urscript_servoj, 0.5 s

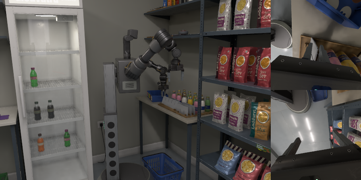R joints 148 40 -125 128 -69 37 -115, 398 -289 1203, -1 0 -100, 96 28 -1, 110. L joints 98 55 -123 89 -63 5 49, 506 477 900, 0 -1 -100, 97 26 0, 24. Torso joints 788. Base. Camera -184 -2096 1499, 14 97 -20, 99 -15 -2
servoj([2.5832, 0.7027, -2.1861, 2.2389, -1.2013, 0.6444, -2.0051]) # right
rq_move(0) # right
servoj([1.7020, 0.9614, -2.1480, 1.5541, -1.1005, 0.0889, 0.8519]) # left
rq_move(199) # left
set_torso([0.788])
set_base([0.000, 0.000, 0.0000])

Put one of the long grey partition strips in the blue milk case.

servoj([1.6769, 0.9724, -2.1446, 1.5744, -1.0811, 0.0637, 0.8608]) # left
set_base([0.000, 0.000, -0.0002])
